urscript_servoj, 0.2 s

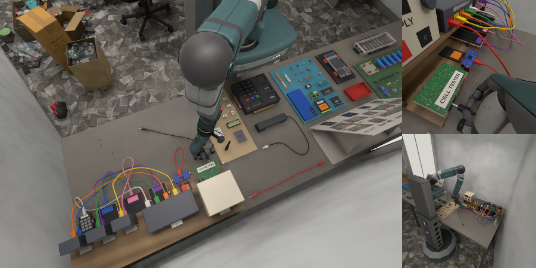R joints 46 65 135 -46 58, 317 -213 833, 41 31 -86, -4 -93 -36, 1, tips 19 33 107, 19 53 109, 7 45 62. Torso joints 800. Base. Camera 520 -355 1690, -33 18 -93, 40 92 3
servoj([0.8013, 1.1384, 2.3616, -0.8108, 1.0190])
rq_move(253)
set_thumb([0.019, 0.033, 0.107])
set_index([0.019, 0.053, 0.109])
set_middle([0.007, 0.045, 0.062])
set_torso([0.800])
set_base([0.000, 0.000, 0.0000])

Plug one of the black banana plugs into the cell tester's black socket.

servoj([0.7903, 1.1371, 2.3571, -0.8048, 1.0288])
rq_move(254)
set_thumb([0.019, 0.043, 0.102])
set_index([0.022, 0.041, 0.100])
set_base([0.000, 0.000, 0.0002])
